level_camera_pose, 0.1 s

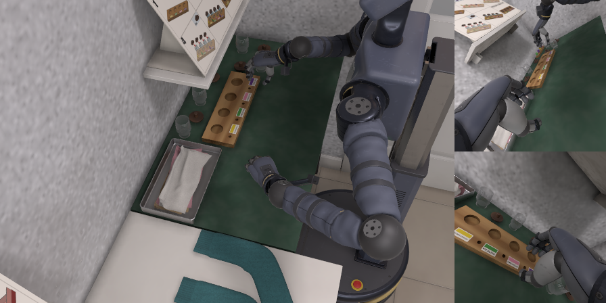R 51 1234 1286, -20 98 7, -92 -21 32, 40, tips 15 19 125, 21 74 126, 4 74 125, -13 75 122, -27 77 110. L 54 1216 848, -11 94 33, 29 35 -89, 40, tips 15 -19 124, 21 -74 125, 4 -74 126, -13 -75 122, -28 -77 110. Base. Camera 1372, -4 79 61, 100 5 0
R513809571480598507408479532040t500500500i500500500m500500500r500500500l500500500 L514804462489594533529535411040t500500500i500500500m500500500r500500500l500500500 B500500500

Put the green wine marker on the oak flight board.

Rt500500499 Lt500499500
